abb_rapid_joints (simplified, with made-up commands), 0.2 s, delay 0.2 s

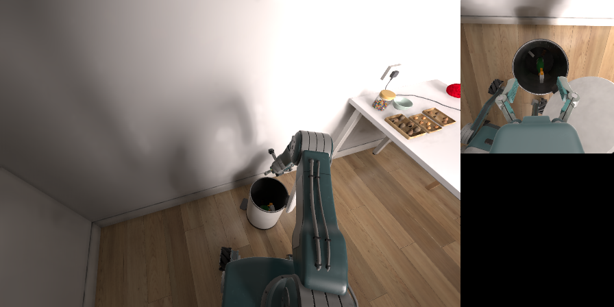R joints 4 76 79 53 13 97, 627 -9 562, 30 16 -94, 47 -88 0, 62. Base. Head 6 52. Camera 18 162 1476, 62 6 -79, 10 -100 0
MoveAbsJ [4.3,76.0,78.9,52.8,13.0,97.2], v10, fine, tool0;
g_MoveTo 61.7;
Set_base [0.0,0.0,0.0];
Set_head [5.6,51.6];

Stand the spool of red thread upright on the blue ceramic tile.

MoveAbsJ [5.8,60.4,93.3,51.9,14.0,98.0], v400, fine, tool0;
Set_base [-0.1,0.0,0.0];
